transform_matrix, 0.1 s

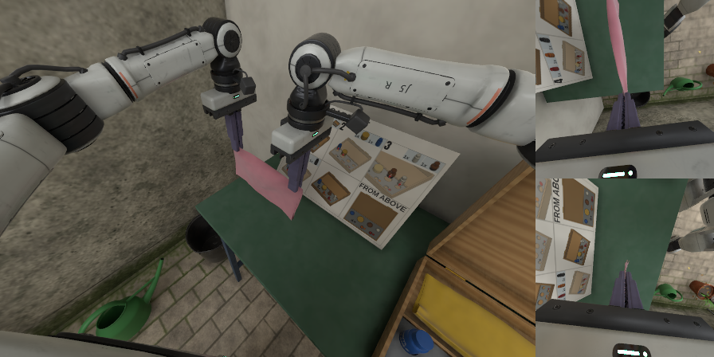R 464 -8 195, 0 1 -100, -81 59 1, 3. L 593 167 196, 1 0 -100, -81 58 -1, 3. Base. Head 8 46. Camera 150 12 536, 69 10 -72, 14 -99 0
right matrix: -0.589 -0.808 -0.002 0.464 -0.808 0.589 0.007 -0.008 -0.005 0.005 -1.000 0.195; gripper: 0.003
left matrix: -0.585 -0.811 0.009 0.593 -0.811 0.585 -0.001 0.167 -0.004 -0.008 -1.000 0.196; gripper: 0.003
base: 0.000 0.000 0.000
head: 0.145 0.804

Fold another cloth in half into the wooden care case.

right matrix: -0.480 -0.877 -0.006 0.475 -0.877 0.480 0.005 -0.046 -0.001 0.008 -1.000 0.227; gripper: 0.005
left matrix: -0.477 -0.879 0.004 0.580 -0.879 0.477 -0.002 0.143 0.000 -0.004 -1.000 0.228; gripper: 0.005
head: 0.144 0.804
